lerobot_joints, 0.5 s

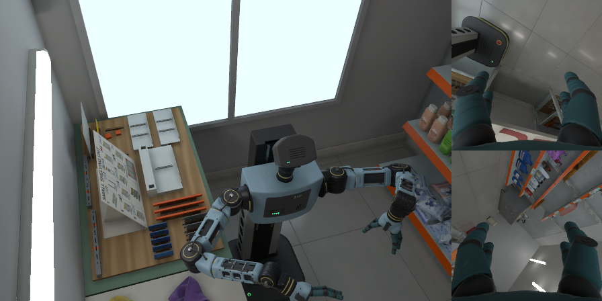R joints 80 49 -64 107 73 -34 -30, 600 -46 264, 67 71 -22, -42 61 67, 112, tips 19 -66 131, 19 66 131, -19 66 131, -19 -66 131. L joints 101 82 -68 121 112 -109 -106, 358 314 184, 7 -12 -99, 87 49 0, 112, tips 19 66 131, 19 -66 131, -19 -66 131, -19 66 131. Torso joints 566. Base. Camera 1028 -541 1611, -66 19 -73, 26 97 2
{"right_j1.pos": 80.3, "right_j2.pos": 49.3, "right_j3.pos": -64.2, "right_j4.pos": 107.1, "right_j5.pos": 72.6, "right_j6.pos": -33.5, "right_j7.pos": -30.5, "right_grip.pos": 100, "right_thumb_x.pos": 18.6, "right_thumb_y.pos": -66.0, "right_thumb_z.pos": 131.1, "right_index_x.pos": 18.6, "right_index_y.pos": 66.0, "right_index_z.pos": 131.1, "right_middle_x.pos": -18.6, "right_middle_y.pos": 66.0, "right_middle_z.pos": 131.1, "right_ring_x.pos": -18.6, "right_ring_y.pos": -66.0, "right_ring_z.pos": 131.1, "left_j1.pos": 100.8, "left_j2.pos": 82.4, "left_j3.pos": -67.7, "left_j4.pos": 121.1, "left_j5.pos": 112.1, "left_j6.pos": -109.4, "left_j7.pos": -105.7, "left_grip.pos": 100, "left_thumb_x.pos": 18.6, "left_thumb_y.pos": 66.0, "left_thumb_z.pos": 131.1, "left_index_x.pos": 18.6, "left_index_y.pos": -66.1, "left_index_z.pos": 131.0, "left_middle_x.pos": -18.6, "left_middle_y.pos": -66.1, "left_middle_z.pos": 131.0, "left_ring_x.pos": -18.6, "left_ring_y.pos": 66.0, "left_ring_z.pos": 131.1, "t1.pos": 566.3, "forward.pos": 0.0, "left.pos": 0.0, "turn_left.pos": 0.0}

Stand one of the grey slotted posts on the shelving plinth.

{"right_j1.pos": 85.9, "right_j2.pos": 45.6, "right_j3.pos": -76.4, "right_j4.pos": 111.6, "right_j5.pos": 86.6, "right_j6.pos": -77.2, "right_j7.pos": -69.3, "right_grip.pos": 100, "right_thumb_x.pos": 18.6, "right_thumb_y.pos": -65.8, "right_thumb_z.pos": 131.2, "right_index_x.pos": 18.6, "right_index_y.pos": 65.7, "right_index_z.pos": 131.2, "right_middle_x.pos": -18.6, "right_middle_y.pos": 65.7, "right_middle_z.pos": 131.2, "right_ring_x.pos": -18.6, "right_ring_y.pos": -65.7, "right_ring_z.pos": 131.2, "left_j1.pos": 100.8, "left_j2.pos": 82.5, "left_j3.pos": -67.6, "left_j4.pos": 121.2, "left_j5.pos": 112.1, "left_j6.pos": -109.4, "left_j7.pos": -105.7, "left_grip.pos": 100, "left_thumb_x.pos": 18.6, "left_thumb_y.pos": 66.1, "left_thumb_z.pos": 131.0, "left_index_x.pos": 18.6, "left_index_y.pos": -66.1, "left_index_z.pos": 131.0, "left_middle_x.pos": -18.6, "left_middle_y.pos": -66.1, "left_middle_z.pos": 131.0, "left_ring_x.pos": -18.6, "left_ring_y.pos": 66.1, "left_ring_z.pos": 131.0, "t1.pos": 566.1, "forward.pos": 0.2, "left.pos": -0.1, "turn_left.pos": 0.0}
